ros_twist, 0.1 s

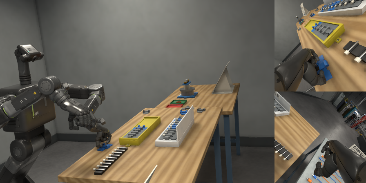R 601 -401 231, 0 0 -100, 99 17 0, 21, tips 17 22 106, 17 73 107, 6 44 74, -10 40 66, -22 39 60. L 462 -3 10, 0 0 -100, -21 -98 0, 22, tips 16 -21 107, 17 -73 108, 6 -43 74, -10 -40 66, -22 -39 59. Base. Camera 1253 -1412 580, -37 91 -18, 93 35 -11

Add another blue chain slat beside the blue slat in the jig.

right_twist: {linear: {x: 0.000, y: 0.000, z: 0.000}, angular: {x: 0.00, y: 0.00, z: 0.00}}
right_gripper: {position: 0.022}
right_thumb: {thumb_x: 0.000, thumb_y: 0.000, thumb_z: 0.000}
right_index: {index_x: 0.000, index_y: 0.000, index_z: 0.000}
right_middle: {middle_x: 0.000, middle_y: 0.000, middle_z: 0.000}
right_ring: {ring_x: 0.000, ring_y: 0.000, ring_z: 0.000}
right_little: {little_x: 0.000, little_y: 0.000, little_z: 0.000}
left_twist: {linear: {x: -0.002, y: -0.004, z: -0.016}, angular: {x: 0.00, y: 0.00, z: 0.00}}
left_gripper: {position: 0.015}
left_thumb: {thumb_x: 0.000, thumb_y: 0.000, thumb_z: 0.000}
left_index: {index_x: 0.000, index_y: 0.000, index_z: 0.000}
left_middle: {middle_x: 0.000, middle_y: 0.000, middle_z: 0.000}
left_ring: {ring_x: 0.000, ring_y: 0.000, ring_z: 0.000}
left_little: {little_x: 0.000, little_y: 0.000, little_z: 0.000}
cmd_vel: {linear: {x: 0.000, y: 0.000}, angular: {z: 0.00}}
